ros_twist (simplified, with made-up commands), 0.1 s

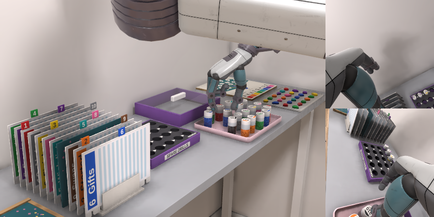R 716 -249 897, 1 0 -100, 65 76 1, 24, tips 22 27 153, 22 89 155, 9 54 93. L 831 66 1325, 0 0 -100, -100 0 0, 119, tips 22 14 152, 30 -130 154, 6 -130 154. Camera 145 890 1325, 54 -78 -33, -82 -57 0

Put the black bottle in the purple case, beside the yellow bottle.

right_twist: {linear: {x: -0.023, y: -0.031, z: -0.004}, angular: {x: 0.00, y: 0.00, z: 0.00}}
right_gripper: {position: 0.024}
right_thumb: {thumb_x: 0.000, thumb_y: 0.000, thumb_z: 0.000}
right_index: {index_x: 0.000, index_y: 0.000, index_z: 0.000}
right_middle: {middle_x: 0.000, middle_y: 0.000, middle_z: 0.000}
left_twist: {linear: {x: 0.000, y: 0.001, z: 0.000}, angular: {x: 0.00, y: 0.00, z: 0.00}}
left_gripper: {position: 0.119}
left_thumb: {thumb_x: 0.000, thumb_y: 0.000, thumb_z: 0.000}
left_index: {index_x: 0.000, index_y: 0.000, index_z: 0.000}
left_middle: {middle_x: 0.000, middle_y: 0.000, middle_z: 0.000}
